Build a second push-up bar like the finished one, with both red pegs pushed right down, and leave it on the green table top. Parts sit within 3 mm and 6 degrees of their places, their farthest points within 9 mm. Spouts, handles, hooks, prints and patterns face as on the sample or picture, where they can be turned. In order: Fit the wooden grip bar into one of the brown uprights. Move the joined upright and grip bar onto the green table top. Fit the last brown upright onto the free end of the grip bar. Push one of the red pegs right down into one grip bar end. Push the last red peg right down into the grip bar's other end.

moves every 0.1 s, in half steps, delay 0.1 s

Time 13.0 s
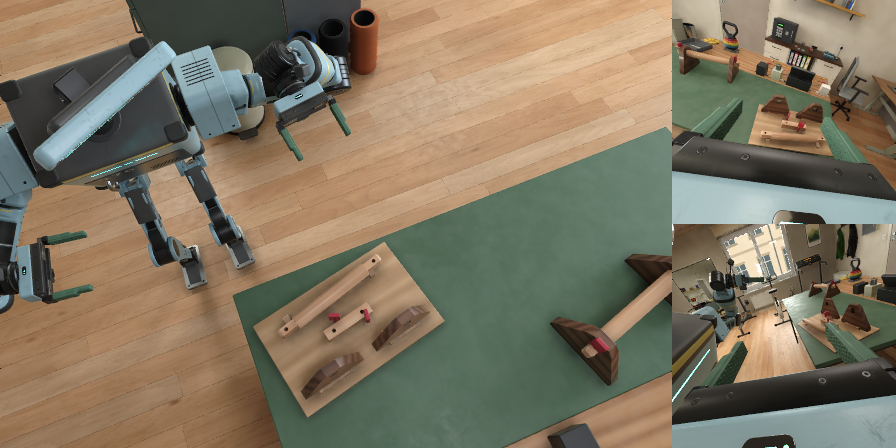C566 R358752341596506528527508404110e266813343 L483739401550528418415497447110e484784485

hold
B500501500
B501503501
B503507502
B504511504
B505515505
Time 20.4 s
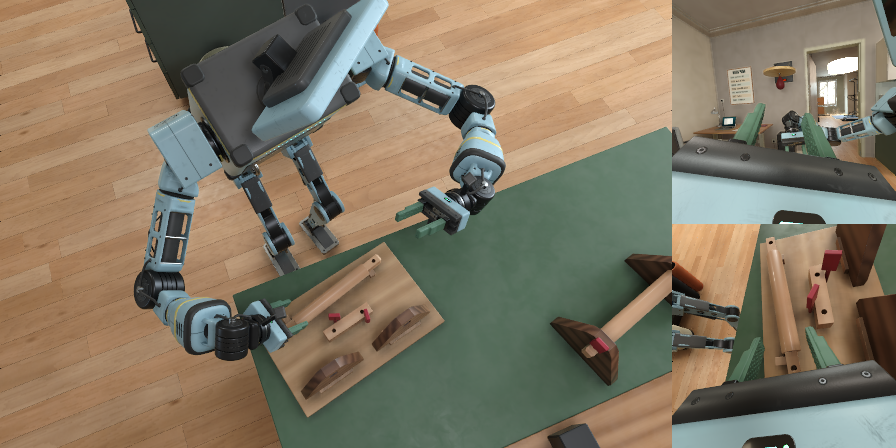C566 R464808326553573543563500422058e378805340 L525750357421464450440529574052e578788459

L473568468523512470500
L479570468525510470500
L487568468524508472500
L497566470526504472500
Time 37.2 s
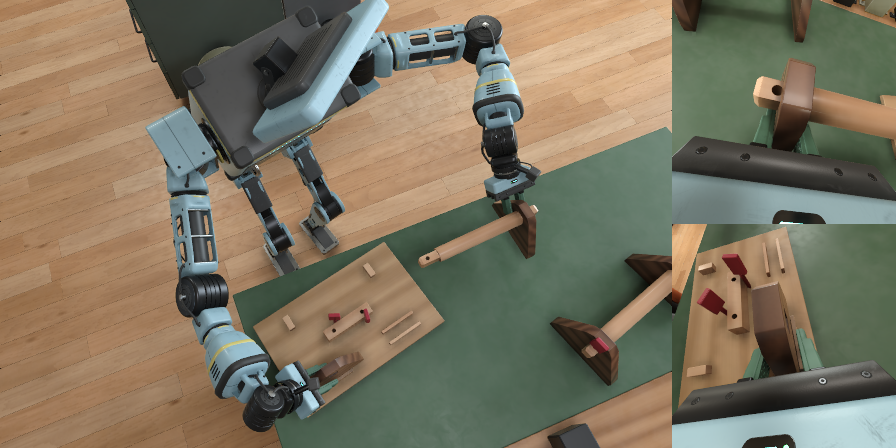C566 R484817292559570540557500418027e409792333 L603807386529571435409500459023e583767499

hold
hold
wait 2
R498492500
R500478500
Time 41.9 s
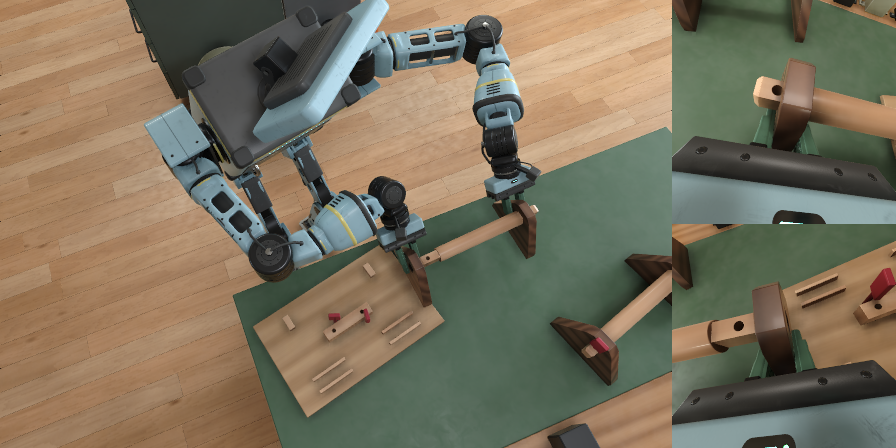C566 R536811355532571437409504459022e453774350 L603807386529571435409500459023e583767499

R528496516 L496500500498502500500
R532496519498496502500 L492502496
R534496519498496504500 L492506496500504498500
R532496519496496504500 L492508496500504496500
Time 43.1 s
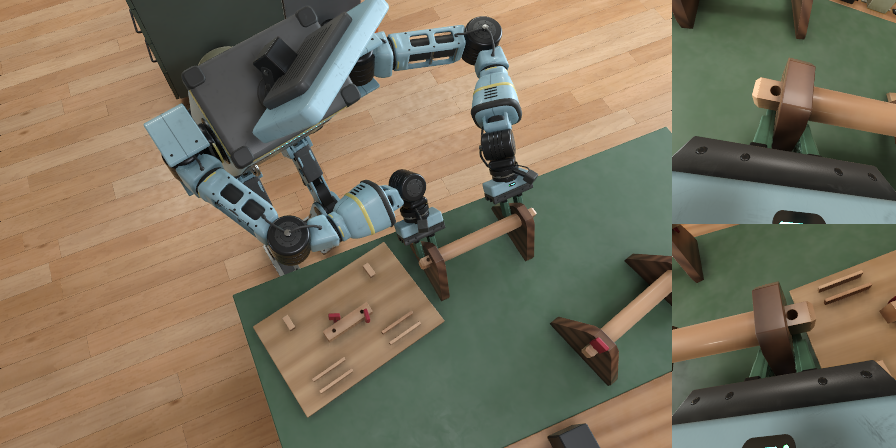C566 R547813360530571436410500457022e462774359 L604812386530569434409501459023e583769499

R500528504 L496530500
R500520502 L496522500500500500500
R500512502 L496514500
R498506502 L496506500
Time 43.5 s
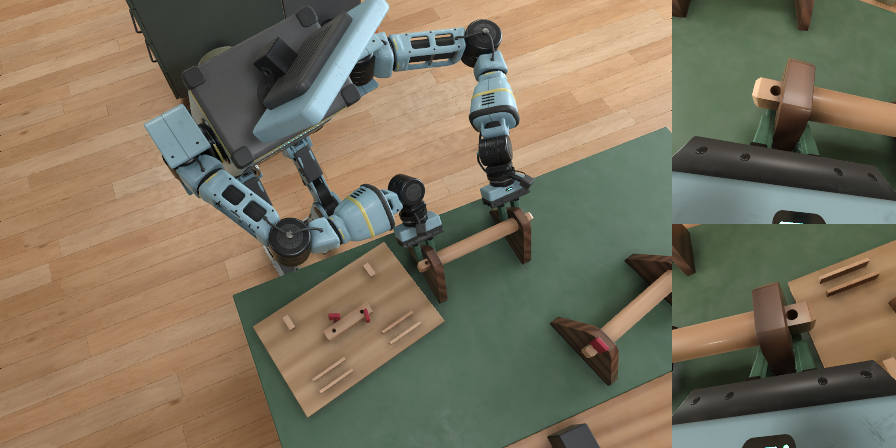C566 R547819360530571436409500458022e462777360 L604818386530569434409501459023e583771498

hold
R500500502 L498500500
hold
hold
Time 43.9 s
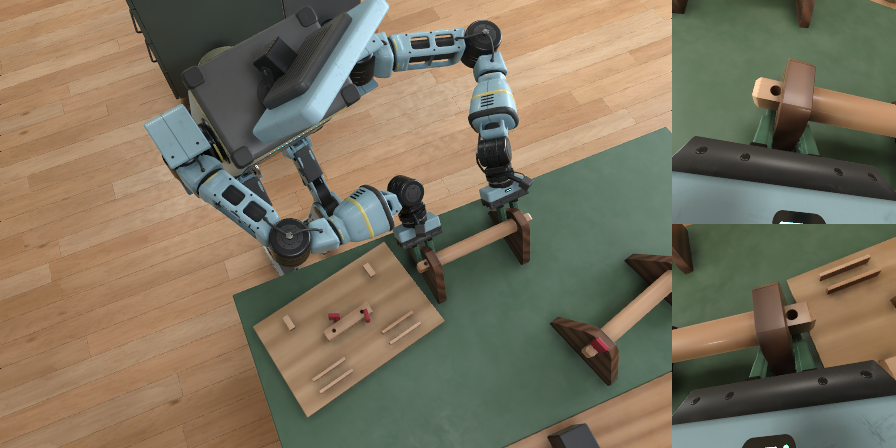C566 R547820360530571436409501458022e462778360 L603819386530569435409501459023e583771498

R500498502500500500523 L498502500500500498523
hold
R500500500 L500502500
hold
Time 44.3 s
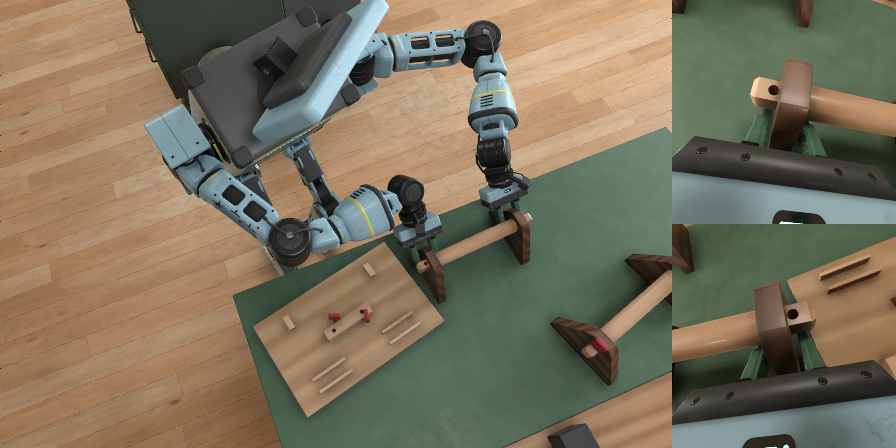C566 R547820360530571436409501458045e462778360 L603819385530569435409501459042e583771498

R500500500 L502498502
R496492506 L498492508
R492482514 L492482516
R488464526e504472500 L488466526
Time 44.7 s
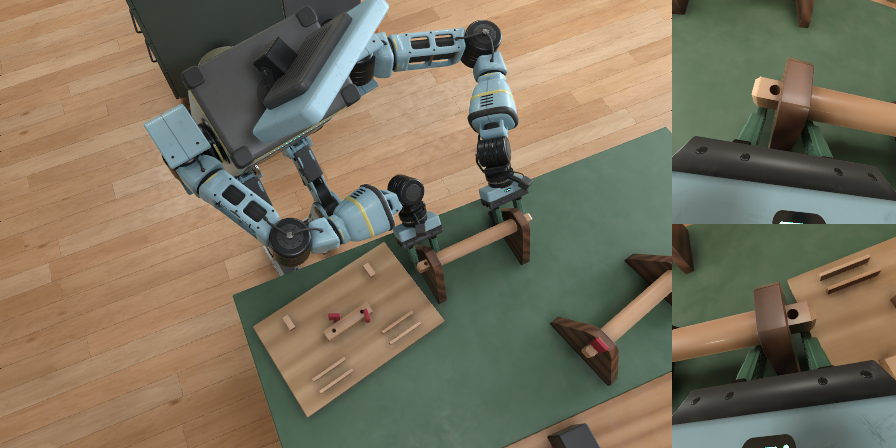C566 R547819361530571436409501458045e462777360 L603819386530569435409501459046e583771499

R483446532e502448498 L483446532
R486424522e502440498 L484426520
R486414502500496502500e492444490 L486414504
R482420480500486502500 L480418478502502502500
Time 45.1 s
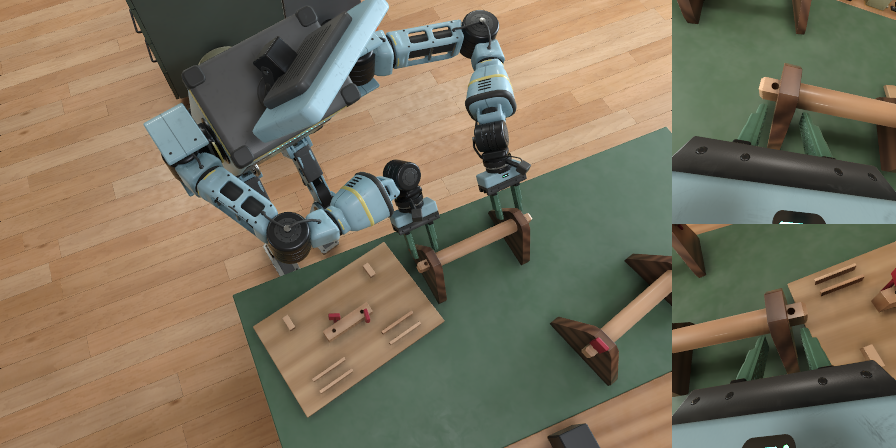C566 R544808366531570436410501457045e462768359 L600808392531569435409502459046e582768505

R475436464500476500486 L467430457502504500486
R457466453500468500500 L443458445500504500500e511478444
R441490451500464500500 L423480443500504500500e507480436
R431504453500462500500 L413494442500504500500e507484434
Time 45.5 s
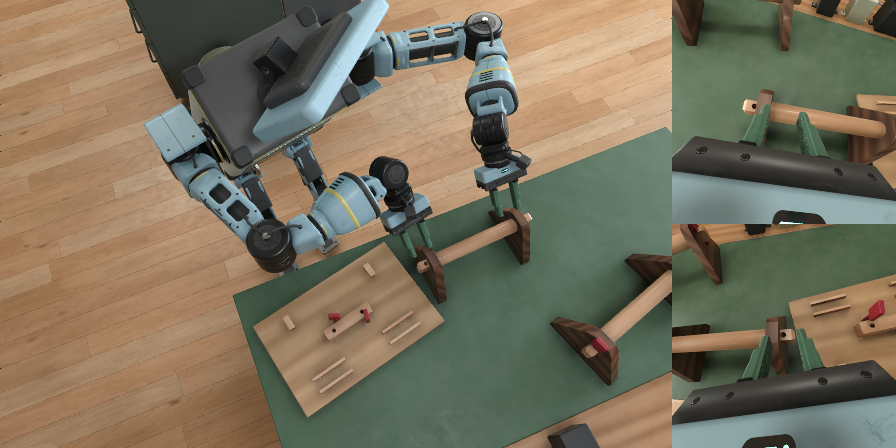C566 R538795360540570442418500443031e452761349 L592793384529570434408501461032e583763497

R429508455500462500500 L409498442e501490424
R427512457502462500500 L407502446500504500500e501492426
R427508457502462500500 L405500450
R427510457502462500500 L403500454500504500500
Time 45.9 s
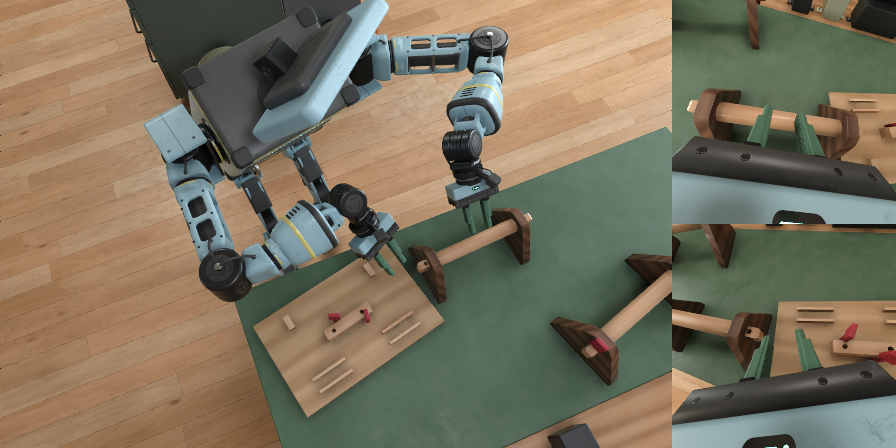C566 R523796350555570455437500422031e427764334 L573793372527570434407501464032e584761481

R427510455500462500500 L403498456500504502500
R427510455500462500500e372512490 L403500458500504502500e483486416
R425508457500462500500e374504500 L403502458500504500500e473484416
R425508459500462500500 L405502454500504500500e470488411
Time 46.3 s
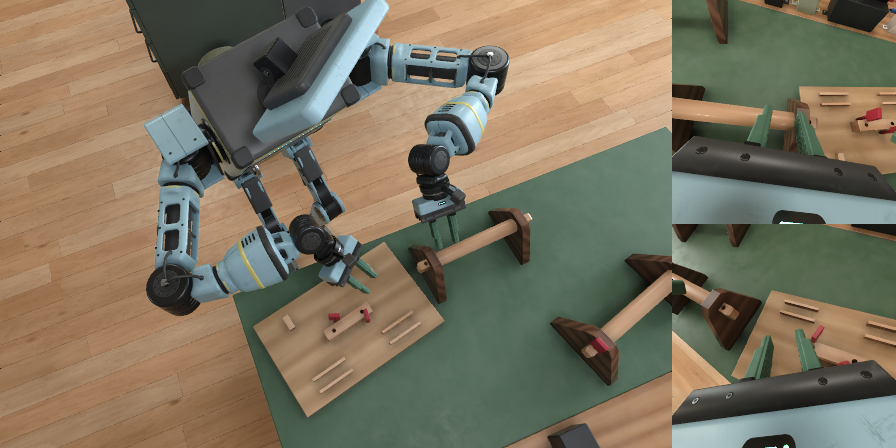C566 R507798340566570473461500408031e398768329 L552793363525570433406500466032e582759464

R423510457500462502500 L409506448500504500500e464494409
R425510457500462502500 L413510440500504500500e458500409
R431510461500464500500 L417516439500504500500e452506411
R447506469500472500500 L415514435500504500500e445502415
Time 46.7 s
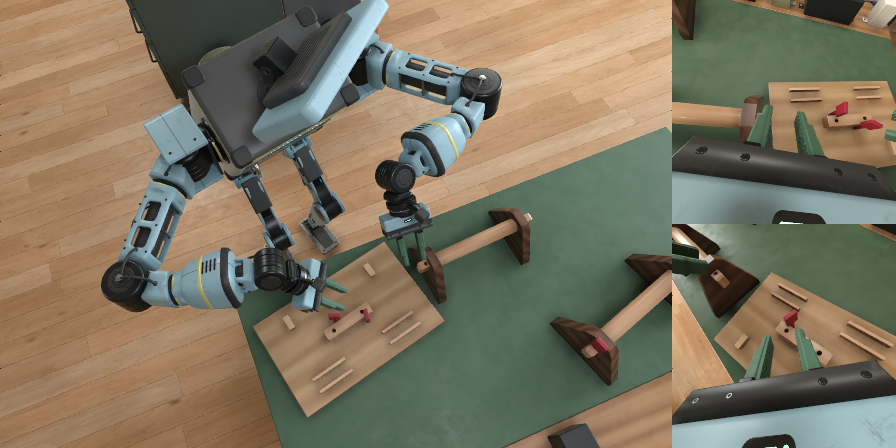C566 R491800331570570492488500401031e375768332 L532794352523570432405501469032e574757444

R466504481500482500500e470506511 L417514435500504500500e441502421
R486502492 L419514437498506500500e437502427
L425520443
L443506453
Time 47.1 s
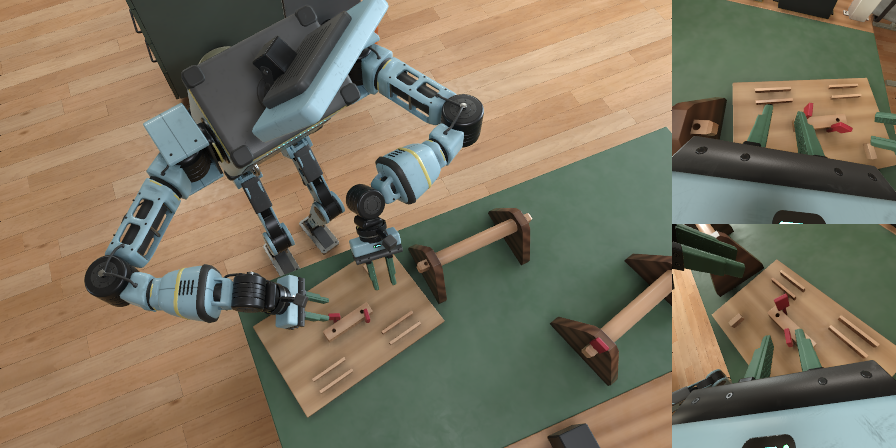C566 R482801326571570502502500400031e367770335 L514798338520570432404501472032e561758426

L464508473500502502500
L484502488
hold
L500500500
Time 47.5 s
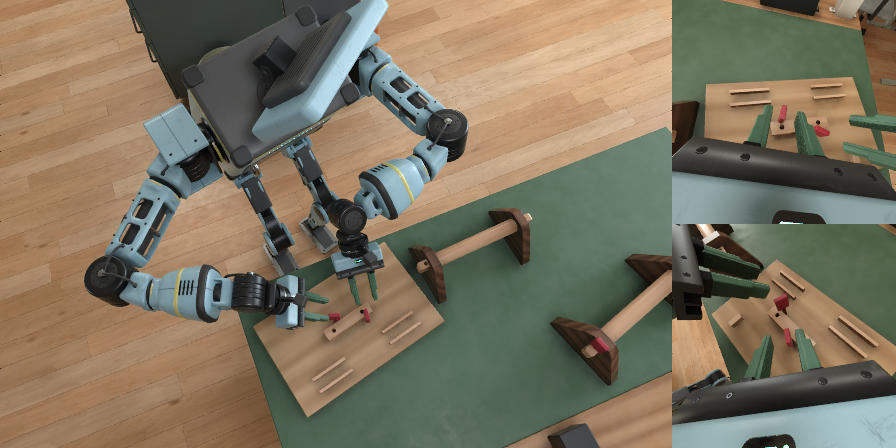C566 R482801326571570502502500400031e367769335 L505799331519570432404500473032e553759419

hold
L500502500
L500510496
L500520494
L498538488500498500500
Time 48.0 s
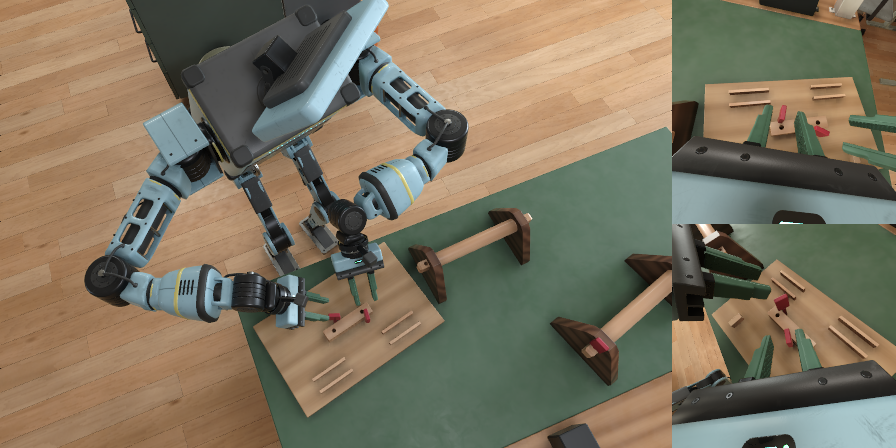C566 R482801326571570502502500400031e367769335 L505800331519570431404500473032e553760419

L498550482
L500548478
L504538480
L504522484500500500500
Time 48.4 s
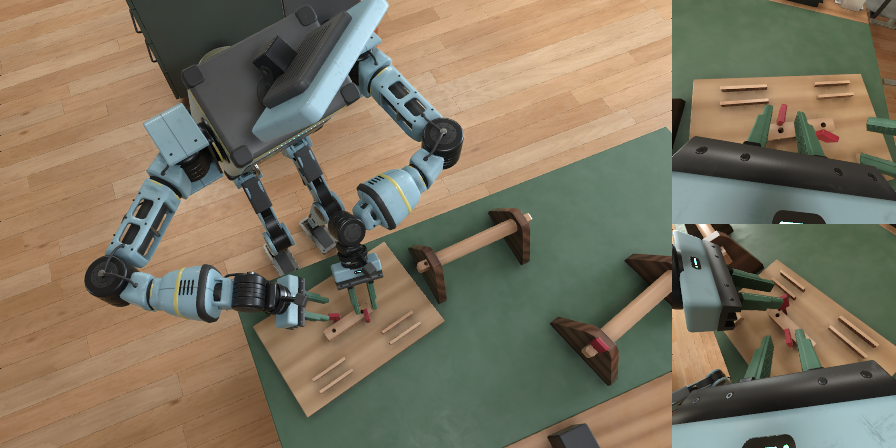C566 R482801326571570502502500400031e367769335 L505809327519570432404500472032e551766417

L502512490
L502504494
hold
hold
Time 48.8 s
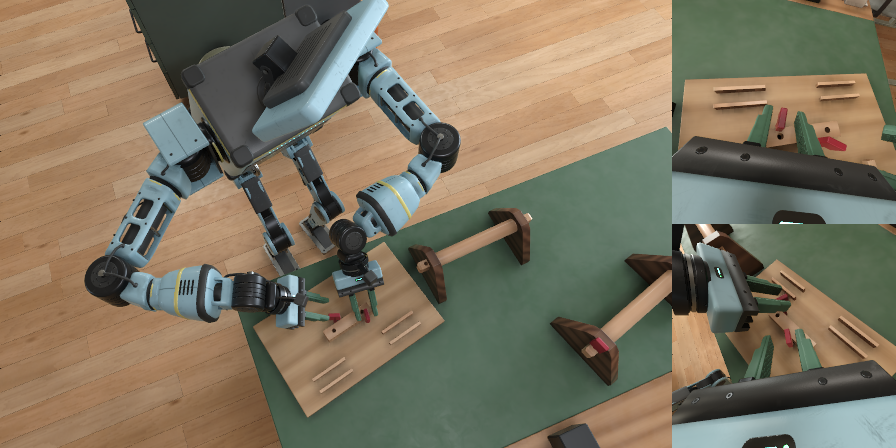C566 R482801326571570502502500400031e367769335 L505812325520570432404500472032e550768416

L500500500500500500468
hold
hold
hold
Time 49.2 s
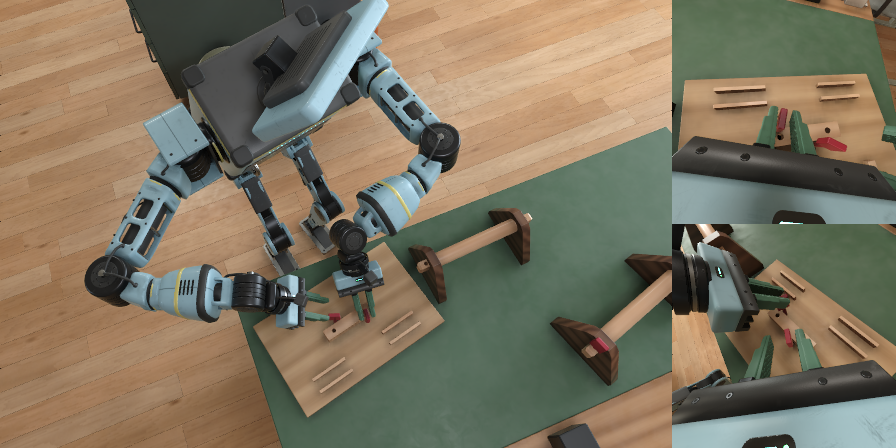C566 R482801326571570502502500400031e367769335 L505812325519570432404500472011e550768416

hold
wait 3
L500492500
L500480500
L502462500e502470502
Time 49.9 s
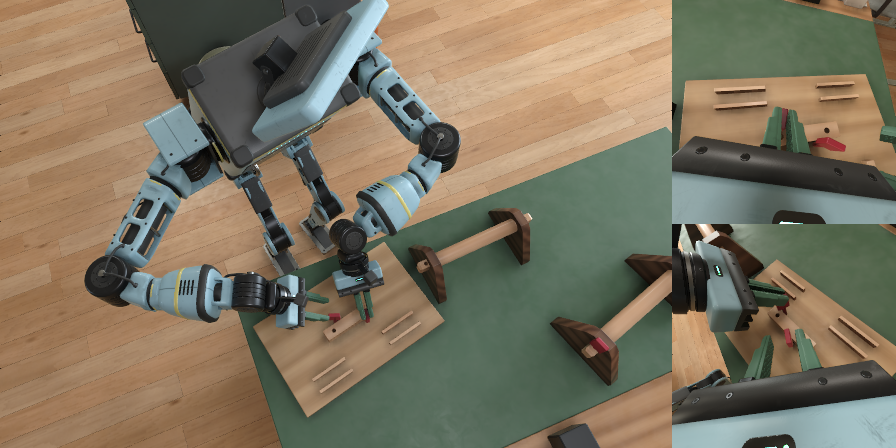C566 R482801326571570502502500400031e367769335 L505811325519570432404500472008e550767416

L508446504
L524440520500498500500
R500498500 L539442535
L555444547500496500500
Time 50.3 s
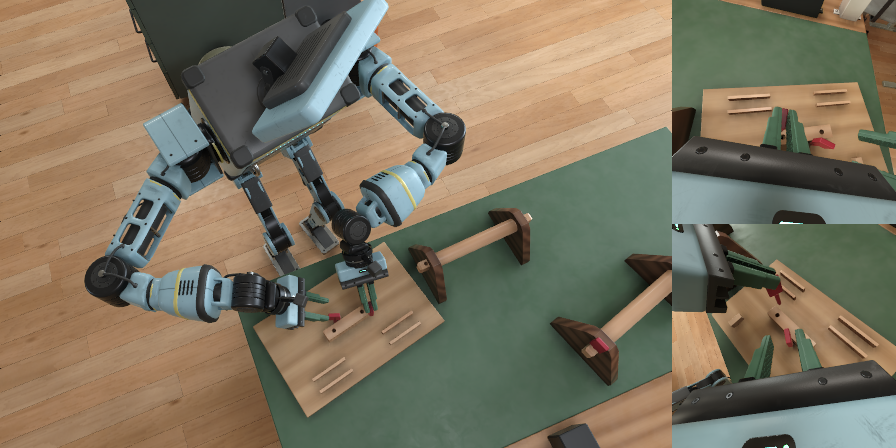C566 R482801326571570502502500400031e367770335 L509800327520570432404500472008e552761418

L563446553502496500500
L565448555502496500500
L567446557500496500500
L567446557500496502500e547472569
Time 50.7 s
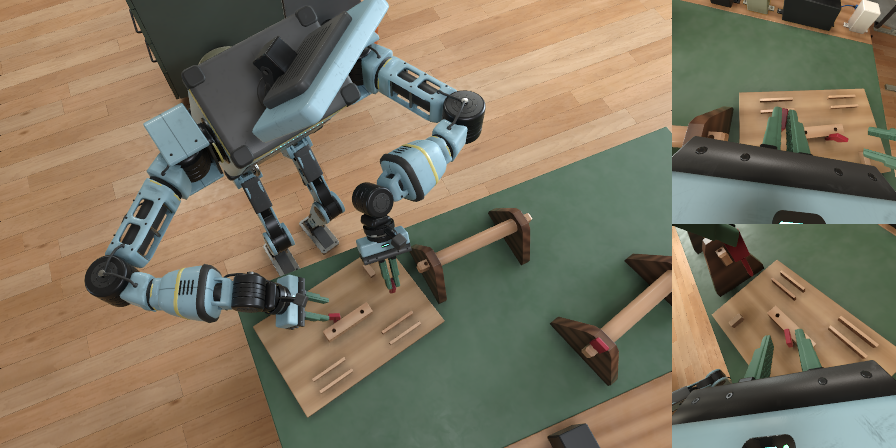C566 R482801326571570502502500400031e367770335 L522788339522570432405500469008e563755429

L569452555502496502500e541472569
L575466553502496500500
L581482549500496500500
R500498500 L587492546500496500500
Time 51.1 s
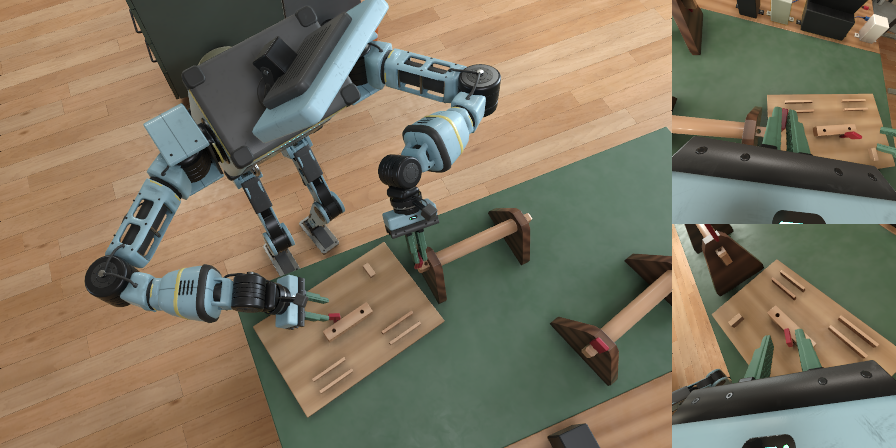C566 R482801326571570502502500400031e367770335 L538779351523571433406499467008e573751444

L591500546500496500500
L593502546500496500500e531512583
R500498498 L593504548500496500500
L591502546500496500500
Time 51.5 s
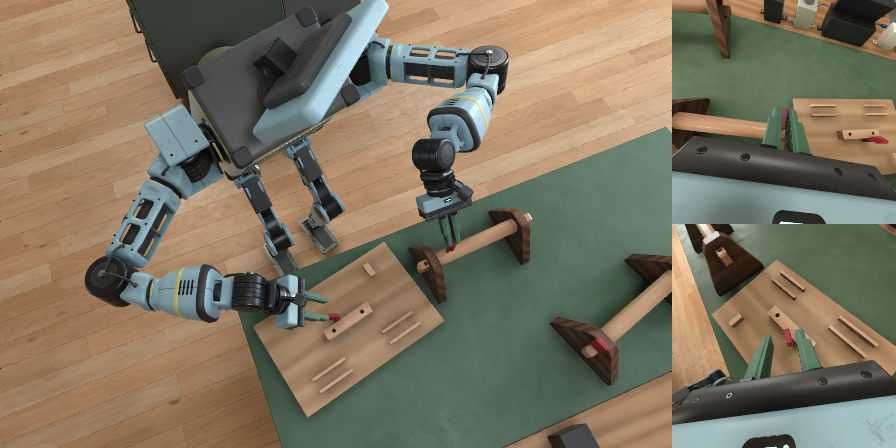C566 R482800326571570502502500400031e367770335 L557779361525570434407499464008e580754461

L591502546502496500500
L593502546502496500500
R498500500500502500500 L591502546500496500500e507510570
L589504544500496500500e503506560
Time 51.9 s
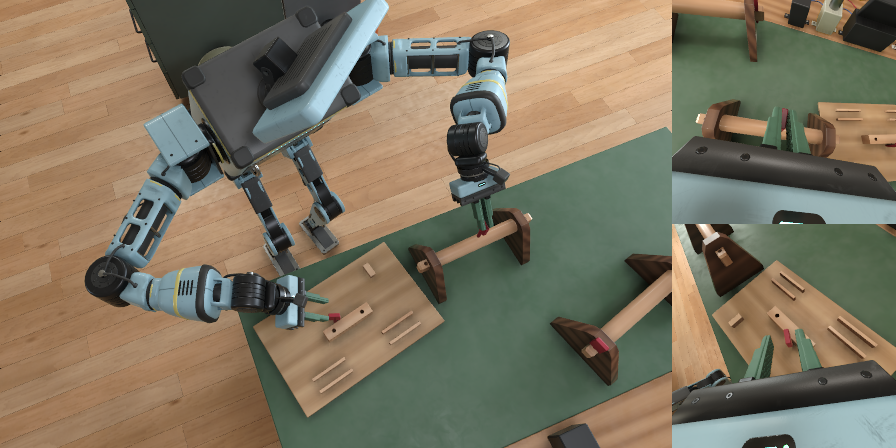C566 R482800326571570502502500400031e367770335 L577779370527571435408499461008e584758477

L585502542500496500500
L565502533
L542502521500498500500
L520500508
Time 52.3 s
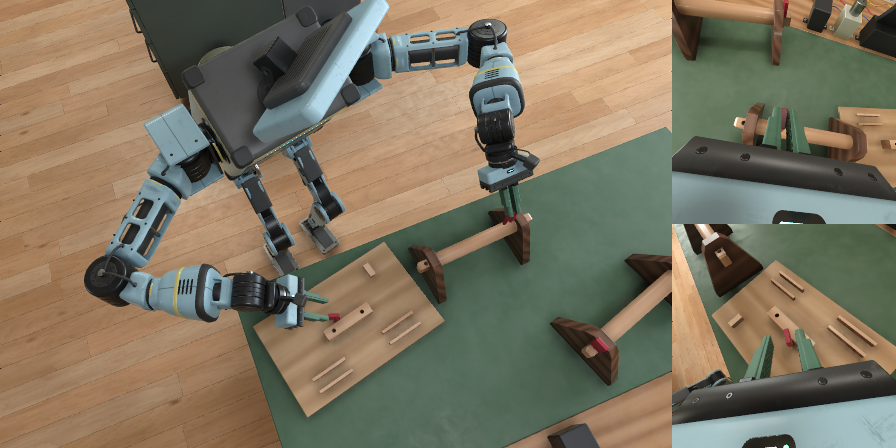C566 R482800326571570501502500400031e366770335 L593780378528571435409499459008e584759488

R500500498 L504500502
hold
hold
R504508500
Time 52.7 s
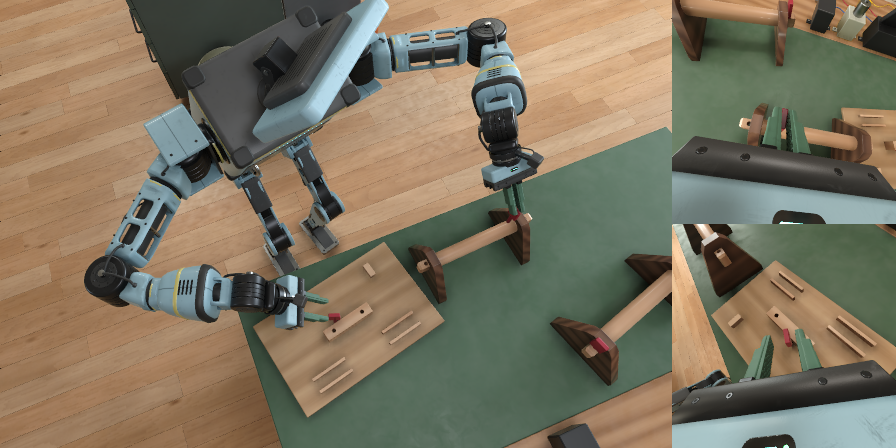C566 R482800326571570501501500400031e366770335 L595780379529571435409499459008e584760489

R506520500500498500500
R512536500
R516546500500496500500
R520544500
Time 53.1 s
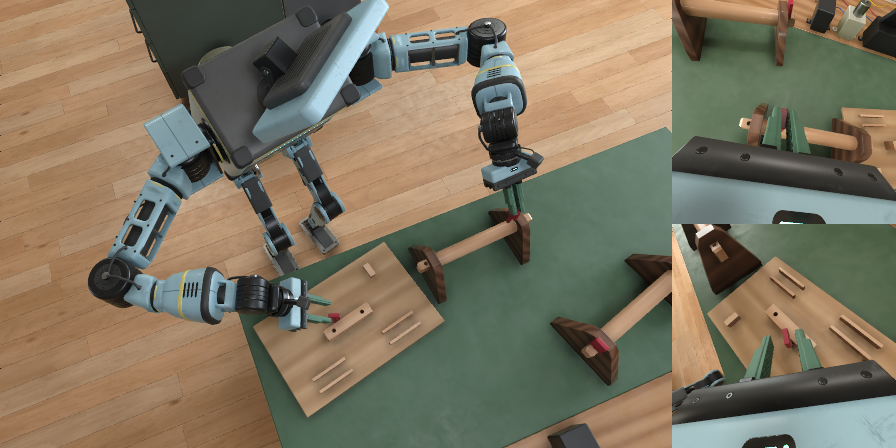C566 R484806326571570502503500400031e368771334 L595780379529571435409499459008e584760489

R522536500
R518522500
R510512500
R504504500
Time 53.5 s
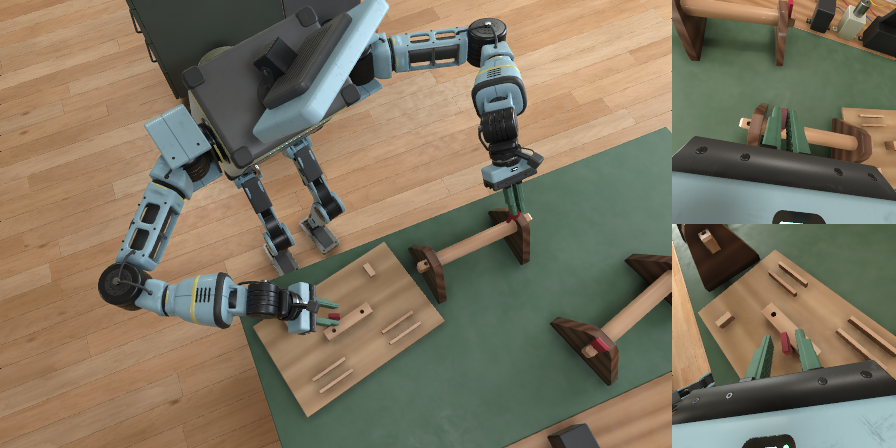C566 R488812326571570503504500400031e372775333 L595780379529571435409499459008e584760489

hold
R500500500
R500500500500500498468
R502500500
R502500500500500500500
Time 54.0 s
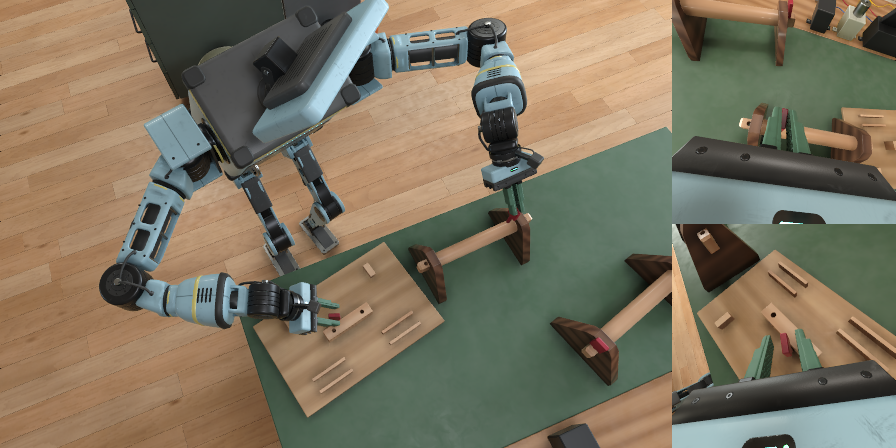C566 R488813326572570503504500400030e372775333 L595780379529571435409499459008e584760489

hold
hold
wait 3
R498490500
R498478500
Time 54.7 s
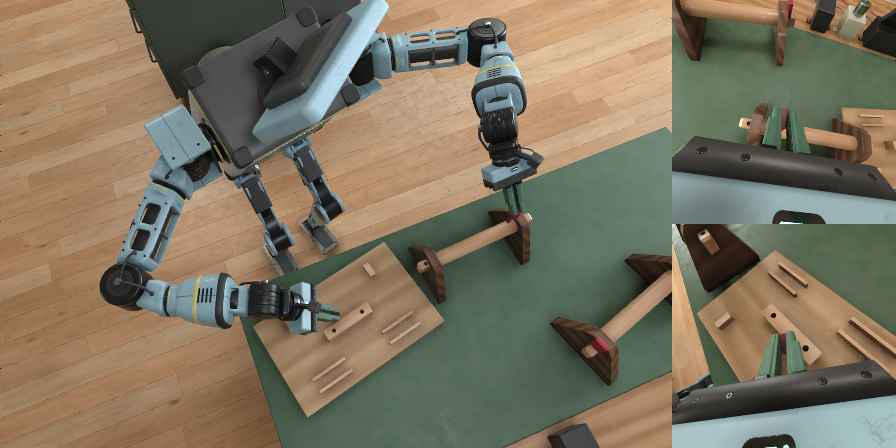C566 R489813326572570503504500400008e372775333 L595780379529571435409499459008e584760489

R500458500500502500500
R502446500500504500500e502474498
R508438502500514500500e508466496
R516442504500526500500
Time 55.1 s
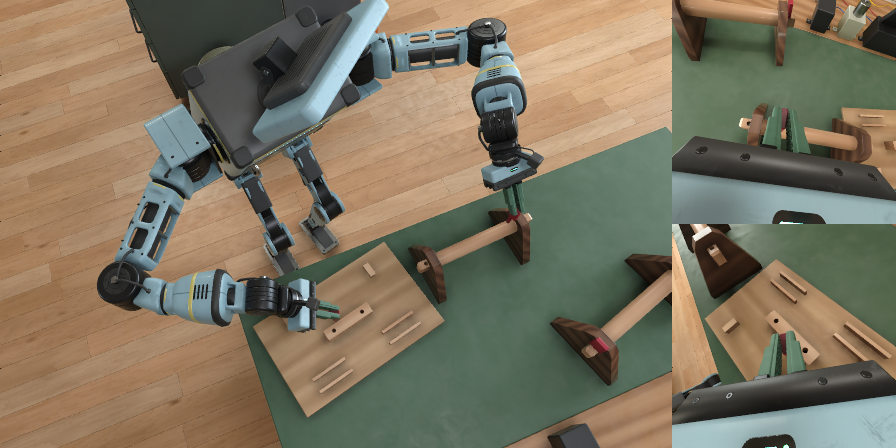C566 R488804326572570502502500400008e372772333 L595780379529571435409499459008e584760489

R524452508500534500500
R532460513500536500500
R540472521500538500500
R546480525500540500500
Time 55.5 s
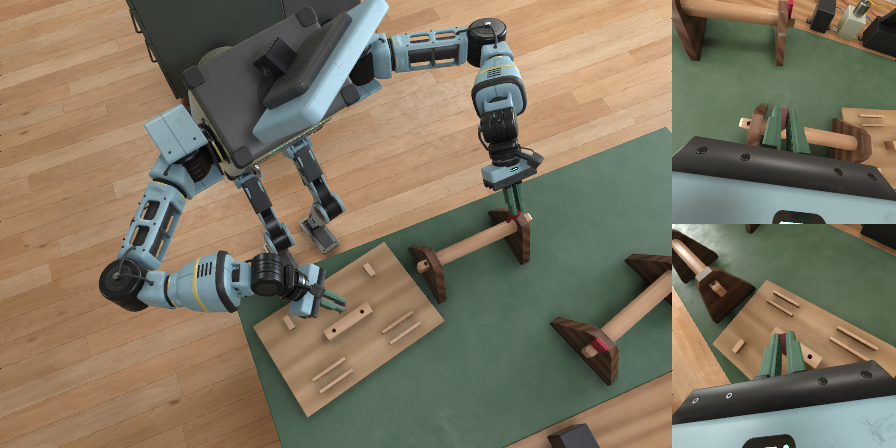C566 R493794328570570486480500402008e378766331 L595780379529571435409500459008e584760489

R548484525500540500500
R548484525500540500500
R548486525500538500500e590474500
R548486525500538498500e596472508
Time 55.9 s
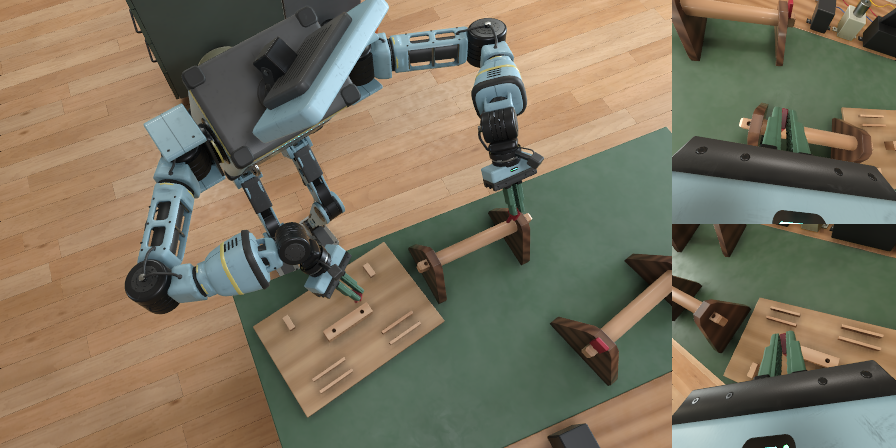C566 R503790333563570466453500412008e395762329 L595780379529571435409500459008e584760489

R546484527500540498500e598472514
R546484529500540500500
R546486527500538500500
R544488527500538500500
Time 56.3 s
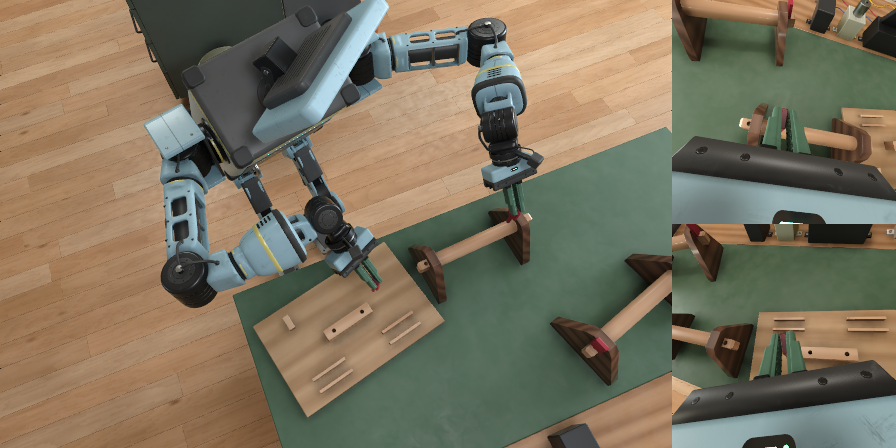C566 R513787339551570450430501429008e416756332 L595780379529571435409500459008e584760489

R544486527500538500500
R542486527500536500500
R532488521500526500500
R518494514500516500500
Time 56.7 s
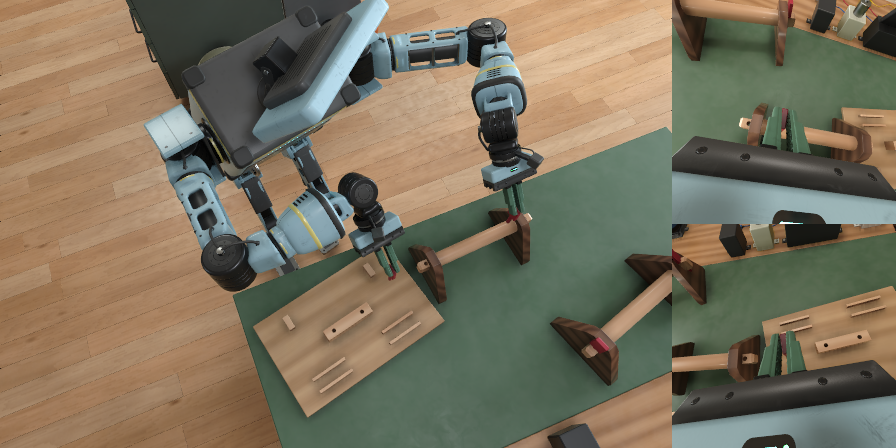C566 R522784345535570438413501451008e436752340 L595780379529571436409500459008e584760489

R506498506
R502498500500502498500
hold
R500500500500500500500
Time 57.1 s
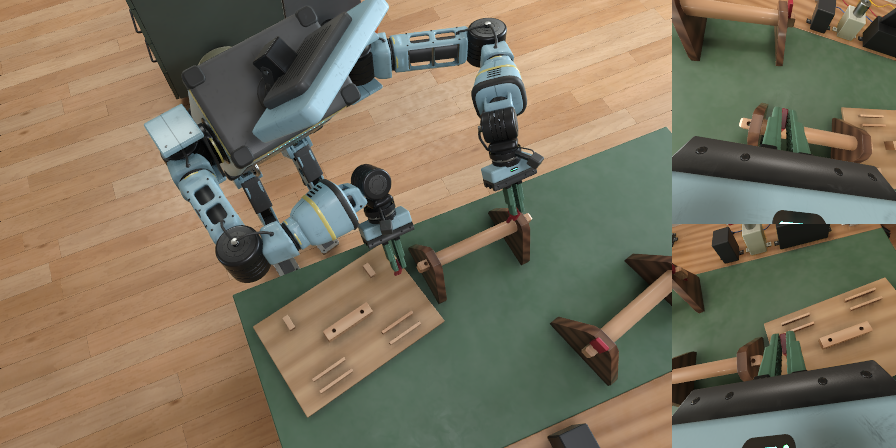C566 R525783346531570436409501458008e441752343 L595780379529571435409499459008e584760489

R502502502 L502500500
R510502506 L510500504
R524500510 L522500510
R542500519 L538500519498500498500
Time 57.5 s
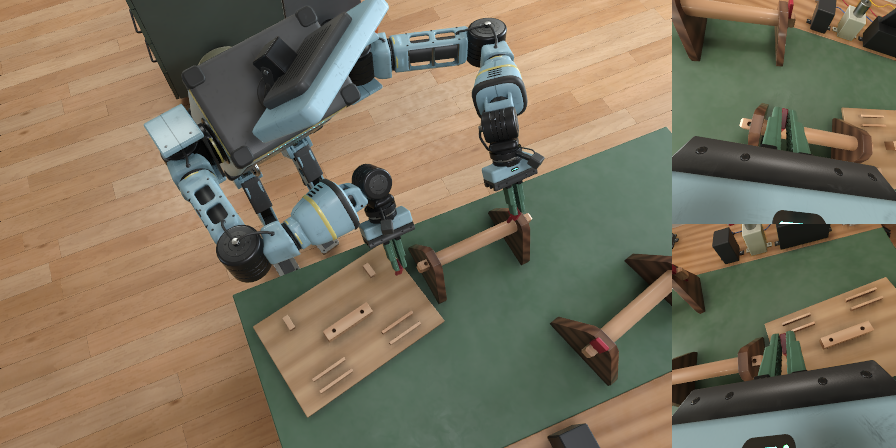C566 R526783347531570436409501458008e442752344 L595780379529571435409500459008e584760490

R556502527 L550500523
R561504529 L552502525
R560504527 L546508521498500500500
R548508521498500498500 L526520510
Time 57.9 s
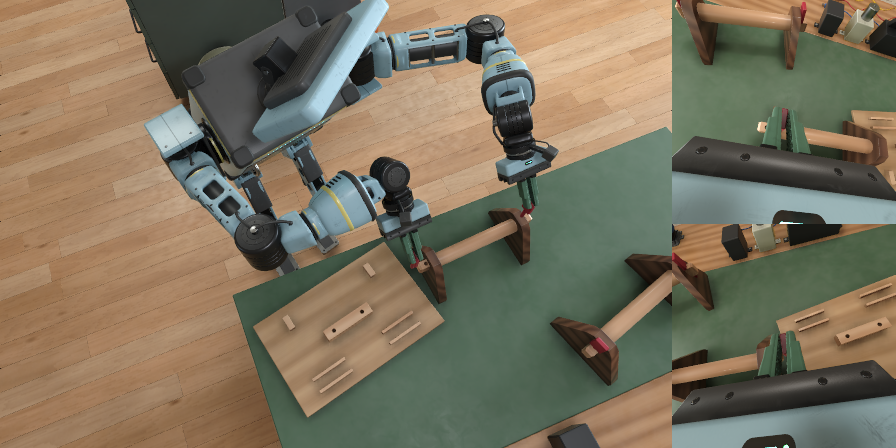C566 R537784352530570436409501458008e452752351 L605780384529570435409500459008e584761494

R534516517 L508530504
R518520508 L498532500
R508522502 L498530498
R502524500 L500526498
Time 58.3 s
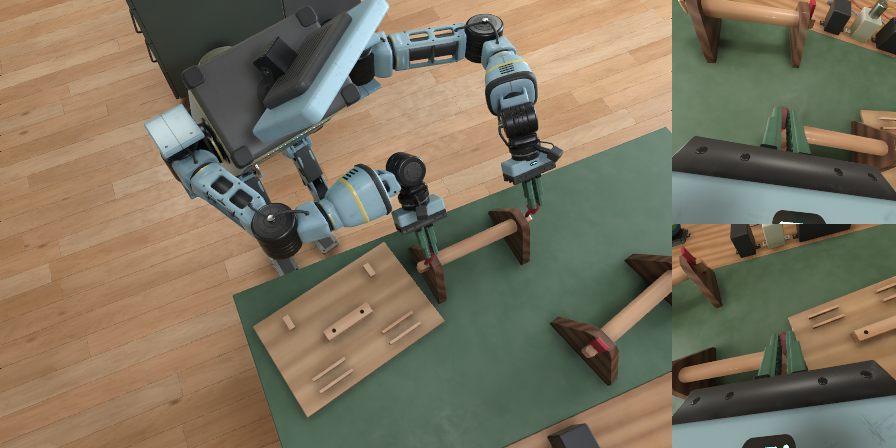C566 R544787355531570435409501458008e458754357 L608785385529569434409500459008e584764496

R500524500 L500526500502500500500
R498524500502500502500 L502526500
R500532498 L502532500
R500532496504498502500 L504532498e500500502
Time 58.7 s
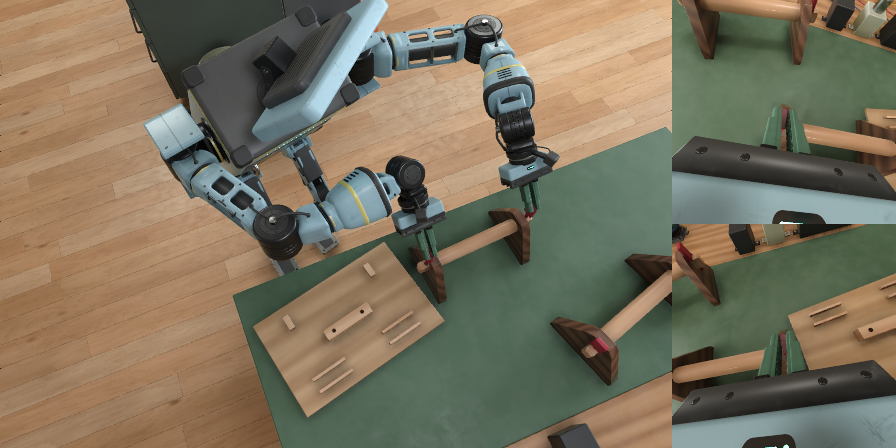C566 R544790356531569435409501458008e458756357 L608790385530569434409500459008e584765497

R502530496 L504530498504500504500
R502524496504500502500
L502518498
hold
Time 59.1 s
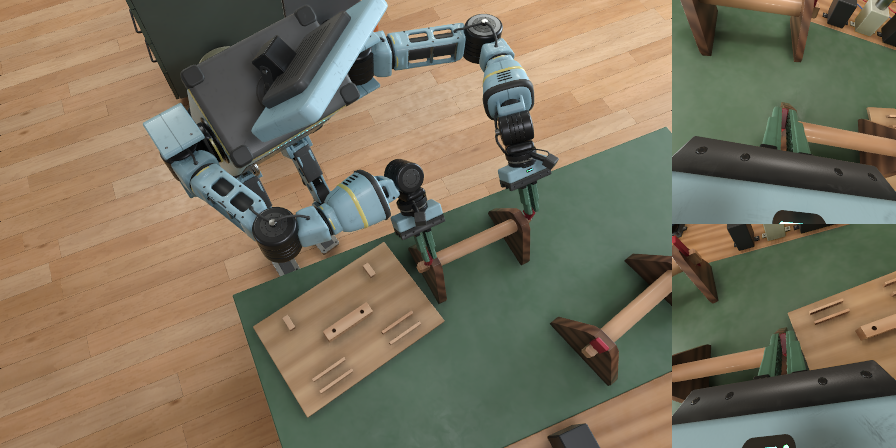C566 R544793356532570436409502458008e458758356 L608792385529570434409500459008e583765497

hold
R500518498 L502516498
R500524498502498502500 L504522498
R500532498 L504528498
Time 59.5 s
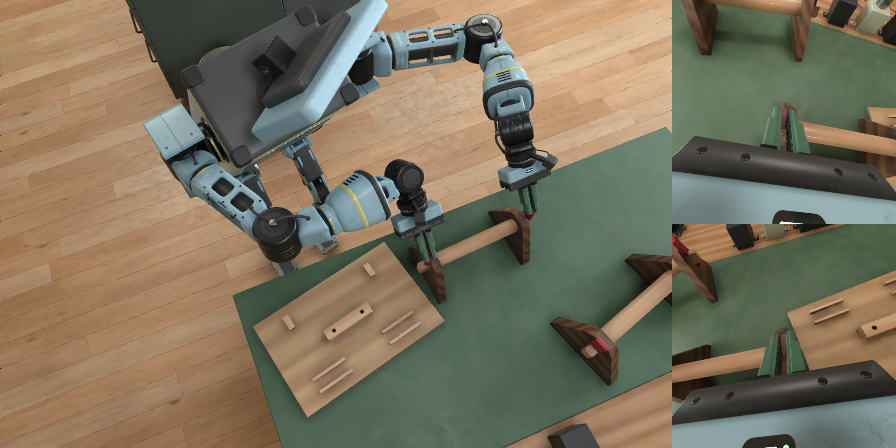C566 R544793356532570436409502458008e458758356 L608793385529570434409500459008e584765497

R500538498504498502500 L504534498
R500540498504498504500 L504536498
R502540498 L502536498504500502500
R502536498 L502532498
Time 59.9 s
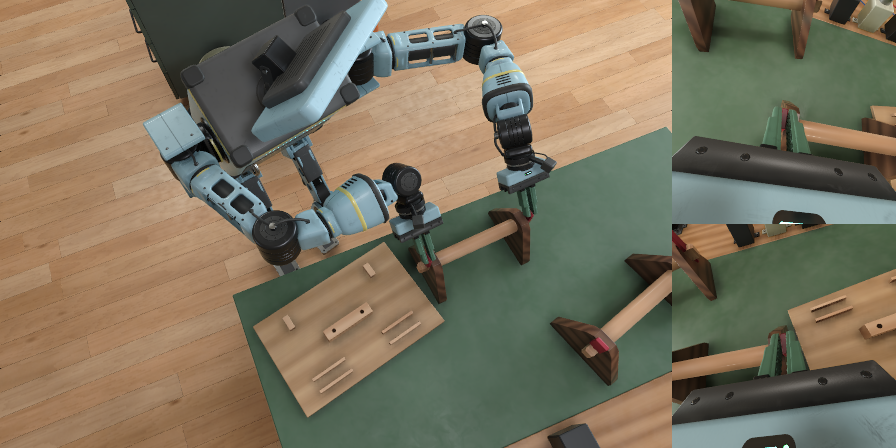C566 R544797356533570436410503456008e458760355 L608796385529570434409499459008e584766497

R502530498504500504500 L502526498
L502524498
R502528498
hold
hold
